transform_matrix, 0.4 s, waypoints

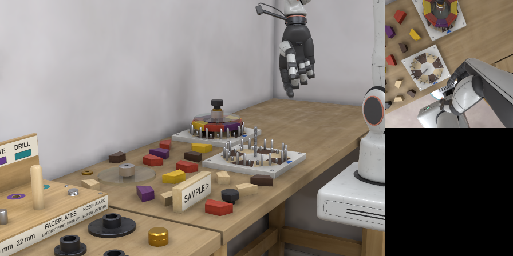R 389 -142 228, -39 71 -59, 27 -53 -81, 33, tips 22 26 177, 22 100 178, 9 62 105, -14 57 94, -30 55 85. Base. Camera -291 1505 503, 52 -83 -22, -85 -53 -1
matrix: 0.883 0.267 -0.387 0.389 0.470 -0.527 0.709 -0.142 -0.014 -0.807 -0.590 0.228; gripper: 0.033; thumb: 0.022 0.026 0.177; index: 0.022 0.100 0.178; middle: 0.009 0.062 0.105; ring: -0.014 0.057 0.094; little: -0.030 0.055 0.085
base: 0.000 0.000 0.000

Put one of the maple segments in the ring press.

matrix: 0.925 -0.155 -0.348 0.410 0.119 -0.751 0.650 -0.070 -0.362 -0.642 -0.676 0.197; gripper: 0.027; thumb: 0.021 0.032 0.177; index: 0.022 0.097 0.178; ring: -0.014 0.057 0.095; little: -0.030 0.055 0.084
